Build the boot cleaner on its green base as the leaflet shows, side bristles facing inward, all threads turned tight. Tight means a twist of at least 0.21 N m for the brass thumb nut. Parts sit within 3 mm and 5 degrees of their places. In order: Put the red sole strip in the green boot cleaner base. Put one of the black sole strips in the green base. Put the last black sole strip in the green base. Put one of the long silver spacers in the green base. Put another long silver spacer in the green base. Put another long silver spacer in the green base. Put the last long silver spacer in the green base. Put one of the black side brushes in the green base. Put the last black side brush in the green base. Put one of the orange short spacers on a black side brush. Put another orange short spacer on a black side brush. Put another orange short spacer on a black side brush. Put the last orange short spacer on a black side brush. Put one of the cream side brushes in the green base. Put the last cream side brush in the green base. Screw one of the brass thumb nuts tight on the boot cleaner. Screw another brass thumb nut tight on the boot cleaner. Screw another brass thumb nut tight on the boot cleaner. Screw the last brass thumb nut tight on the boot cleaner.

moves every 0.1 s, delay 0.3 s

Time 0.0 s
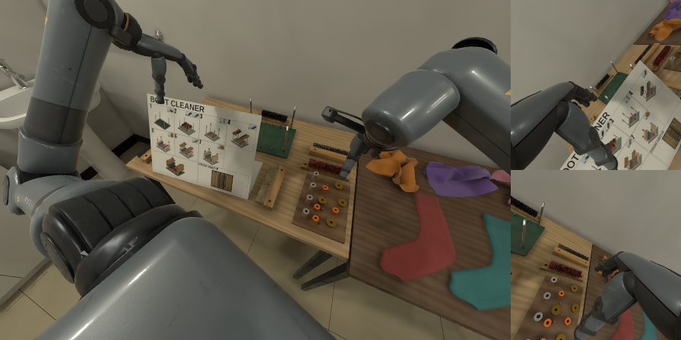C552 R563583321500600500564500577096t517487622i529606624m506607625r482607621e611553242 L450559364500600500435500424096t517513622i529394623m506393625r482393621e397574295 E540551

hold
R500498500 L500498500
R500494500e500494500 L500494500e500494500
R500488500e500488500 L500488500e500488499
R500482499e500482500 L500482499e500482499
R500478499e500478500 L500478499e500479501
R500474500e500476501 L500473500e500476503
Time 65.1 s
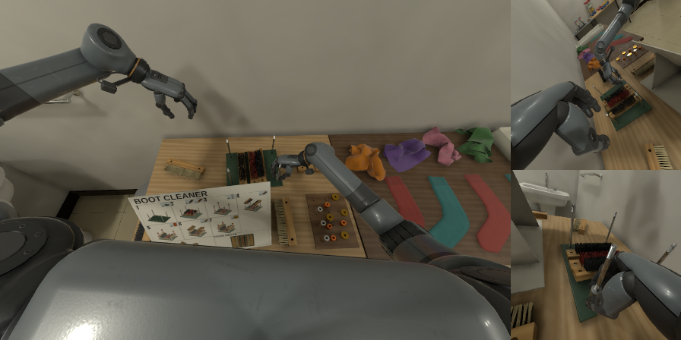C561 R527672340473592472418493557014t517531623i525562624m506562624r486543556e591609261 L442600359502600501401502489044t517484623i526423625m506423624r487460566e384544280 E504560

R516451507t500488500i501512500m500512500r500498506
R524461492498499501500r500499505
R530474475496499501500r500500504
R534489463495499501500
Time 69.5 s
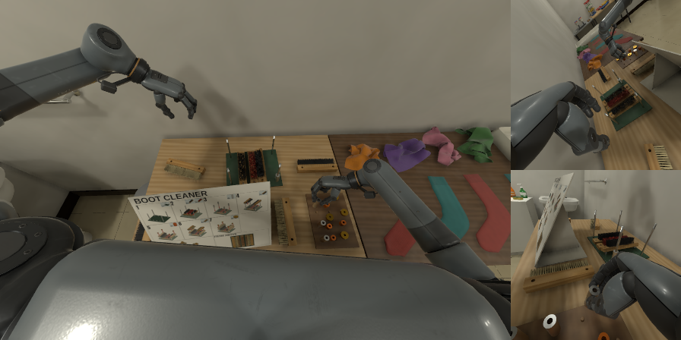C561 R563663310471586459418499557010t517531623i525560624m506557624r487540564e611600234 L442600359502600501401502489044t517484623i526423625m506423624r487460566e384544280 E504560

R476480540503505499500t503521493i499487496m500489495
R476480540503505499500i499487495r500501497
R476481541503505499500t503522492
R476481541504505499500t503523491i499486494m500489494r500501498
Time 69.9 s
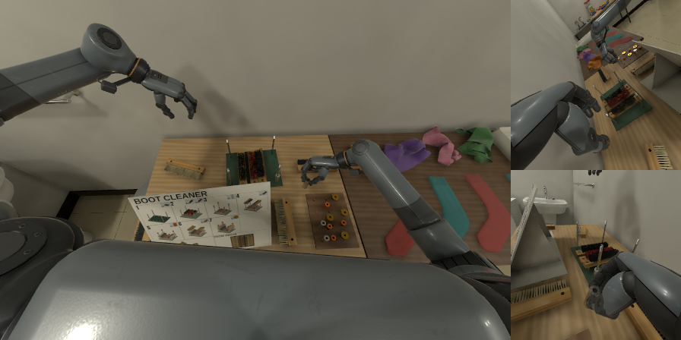C561 R553654327469588464422498562010t517531623i525560624m506557625r487540561e607602246 L442600359502600501401502489044t517484623i526423625m506423624r487460566e384544280 E504560

R476481540504505500500t503525491m500488494r500501499
R475480540503505500500t503524491r500501499
R475480540503505499500m500489494r500501499
R476481541503505498500
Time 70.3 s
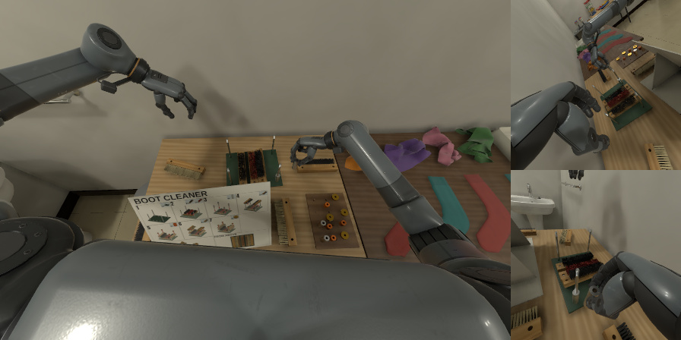C561 R542646345468590470426496568010t517531623i525559624m506556625r487541558e601602260 L442600359502600501401502489044t517484623i526423625m506423624r487460566e384544280 E504560

R477484540503505499500
R479486536503505499500
R482491529503504499500
R488497519
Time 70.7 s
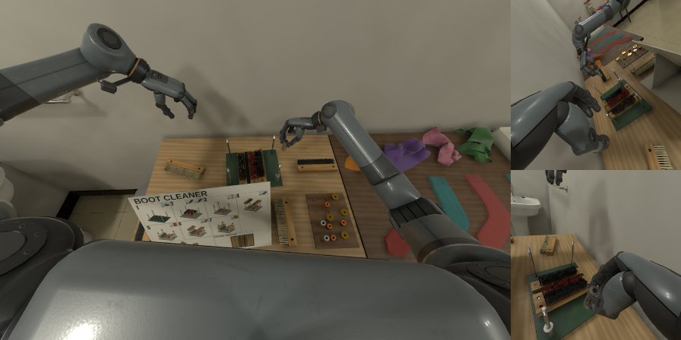C561 R532638363467591476431494572010t516531623i525559624m506556625r486543556e593600274 L442600359502600501401502489044t517484623i526423625m506423624r487460566e384544280 E504560

R493502510
R498503504501501500500
hold
hold
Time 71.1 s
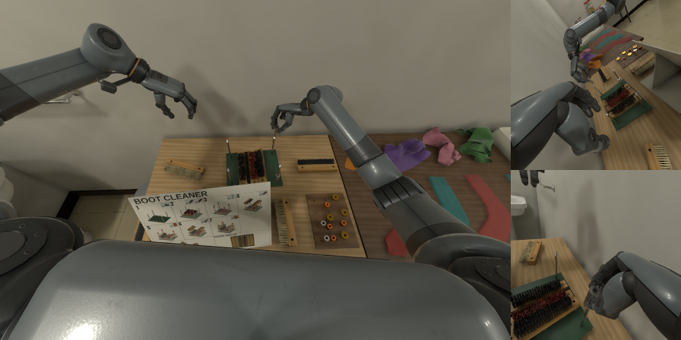C561 R524634376466592481435492576010t516531623i525559624m506556625r486543556e585596284 L442600359502600501401502489044t517484623i526423625m506423624r487460566e385544280 E504560

hold
R500500500501500499500
R500501501502500497500
R500502501502500497500
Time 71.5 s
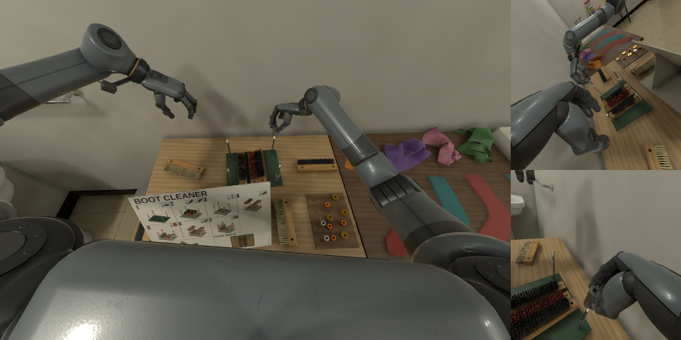C561 R523634377466592482436492576010t516531623i525559624m506556625r486543556e584596285 L442600359502600501401502489044t517484623i526423625m506423624r487460566e384544280 E504560

R501503500502500497500t503523491i499487495
R500506500
R500508500
R500505500
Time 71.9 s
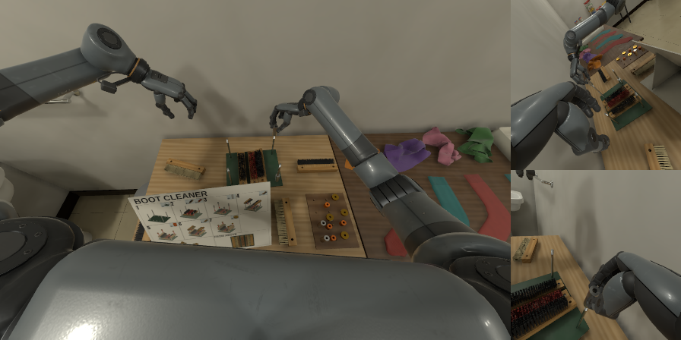C561 R523635378469594484435492576010t516531623i525559624m506556625r486543556e584596285 L442600359502600500401502489044t517484623i526423625m506423624r487460566e384544280 E504560

hold
hold
R500506499t504524491i499486495m500488494
R500513499
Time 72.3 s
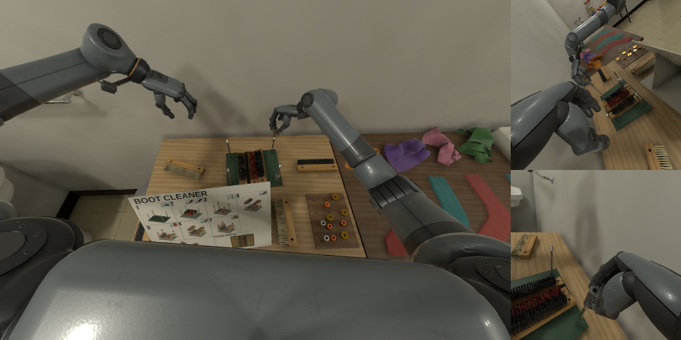C561 R523638378471594485435492576010t516531623i525559624m506556625r486543556e584597284 L442600359502600501401502489044t517484623i526423625m506423624r487460566e384544280 E504560

R501522500
R501529501
R500534500
R500535500t503523491m500489494
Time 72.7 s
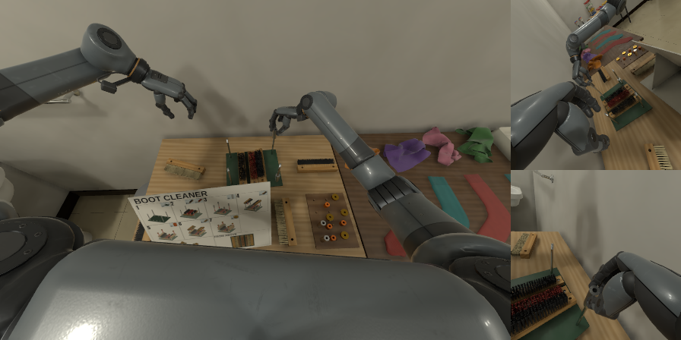C561 R523640378470594485435492576010t517531623i525560625m506556625r486543556e583597284 L442600359502600501401502489044t517484623i526423625m506423624r487460566e384544280 E504560

R500535500
R500535500
R500533500
R500529500
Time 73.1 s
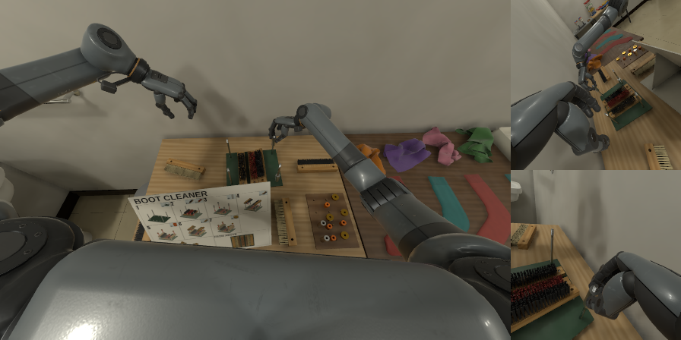C561 R524654378470594484435492576010t517531623i525560625m506556624r486543556e579599284 L442600359502600501401502489044t517484623i526423625m506423624r487460566e384544280 E504560

R500521500t502522492
R500513500
R500506499
hold
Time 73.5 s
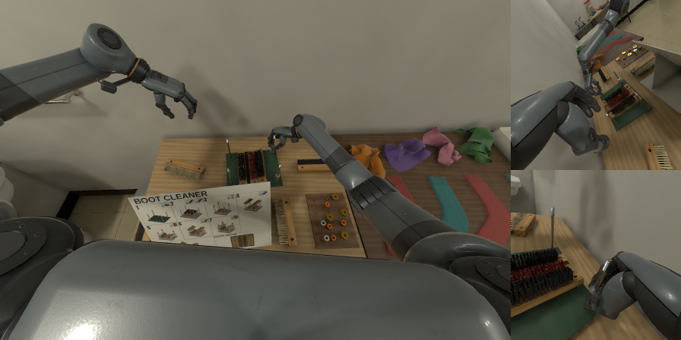C561 R524668378470594484435492576010t517531623i525560625m506556624r486543556e573600286 L442600359502600501401502489044t517484623i526423625m506423624r487460566e384544280 E504560

hold
hold
Rt501511497i499493498m500495498
R500499500t500499500i500499500m500499500
